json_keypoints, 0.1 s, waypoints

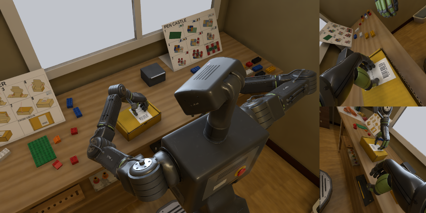R 343 -242 101, 0 20 -98, 71 69 14, 24, tips 15 27 124, 21 66 125, 4 67 125, -13 67 122, -27 69 109. L 534 -22 84, 0 0 -100, -12 99 0, 35, tips 15 -22 124, 21 -72 125, 4 -72 125, -13 -73 122, -28 -75 109. Base. Camera -266 377 1082, 57 -37 -73, -55 -84 0
{"right": {"points": [343.3, -265.8, 218.7, 327.3, -257.7, 98.0, 358.8, -226.8, 104.1], "thumb": [15.0, 27.1, 124.2], "index": [20.9, 66.5, 125.0], "middle": [4.0, 66.7, 124.9], "ring": [-12.6, 66.5, 121.6], "little": [-27.2, 68.6, 109.3]}, "left": {"points": [534.4, -22.0, 203.8, 531.0, 5.6, 83.9, 537.7, -49.0, 83.8], "thumb": [15.4, -22.0, 123.7], "index": [21.0, -72.2, 125.2], "middle": [4.4, -71.7, 125.3], "ring": [-12.6, -72.7, 121.7], "little": [-27.6, -74.7, 109.3]}, "base": [0.0, 0.0, 0.000]}

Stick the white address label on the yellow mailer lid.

{"right": {"points": [343.4, -266.8, 218.4, 327.8, -258.6, 97.7, 359.1, -227.9, 103.8], "thumb": [15.0, 27.2, 124.2], "ring": [-12.5, 65.8, 121.4], "little": [-27.2, 68.7, 109.3]}, "left": {"points": [545.2, -20.2, 202.4, 541.8, 7.8, 82.5, 548.5, -46.7, 82.2], "thumb": [15.4, -22.1, 124.8], "index": [21.1, -71.5, 125.3], "middle": [3.7, -73.4, 126.1], "ring": [-12.6, -72.6, 121.7], "little": [-27.6, -74.7, 109.2]}, "base": [0.0, -0.2, 0.000]}
